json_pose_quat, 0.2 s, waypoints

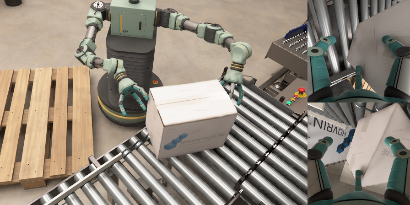R 762 100 856, 76 57 -32, -56 82 14, 132, tips 0 -75 146, 65 37 146, -64 34 147. L 692 523 882, 58 -14 -81, 78 -21 59, 118, tips 0 69 147, 59 -34 147, -55 -33 147. Camera 1605 126 1788, -69 3 -73, -5 99 9
{"right": {"position": [0.762, 0.100, 0.856], "rotation": [0.539, -0.200, 0.787, 0.224], "gripper": 0.132, "thumb": [0.000, -0.075, 0.146], "index": [0.065, 0.037, 0.146], "middle": [-0.064, 0.034, 0.147]}, "left": {"position": [0.692, 0.523, 0.882], "rotation": [0.241, 0.753, 0.580, 0.196], "gripper": 0.118, "thumb": [0.000, 0.069, 0.147], "index": [0.059, -0.034, 0.147], "middle": [-0.055, -0.033, 0.147]}}

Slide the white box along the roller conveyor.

{"right": {"position": [0.773, 0.086, 0.857], "rotation": [0.544, -0.221, 0.780, 0.217], "gripper": 0.142, "index": [0.064, 0.038, 0.146], "middle": [-0.070, 0.068, 0.136]}, "left": {"position": [0.694, 0.517, 0.881], "rotation": [0.245, 0.760, 0.570, 0.194], "gripper": 0.134, "thumb": [0.000, 0.072, 0.146], "middle": [-0.079, -0.032, 0.142]}}
